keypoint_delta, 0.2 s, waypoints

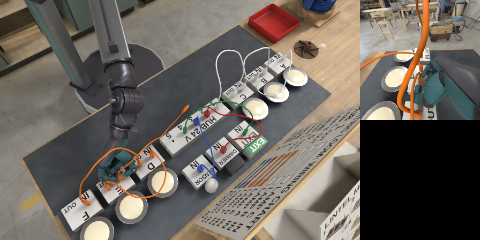R -157 722 208, 36 77 -52, -90 14 -41, 6, tips 18 28 104, 18 67 104, 7 32 72, -8 29 67, -18 30 59. Base. Camera 769, 1 87 49, 100 -1 0

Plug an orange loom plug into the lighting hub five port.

R499498500505500503498502499t500498500i500503501m499503509r500500505l500501506 B500500500
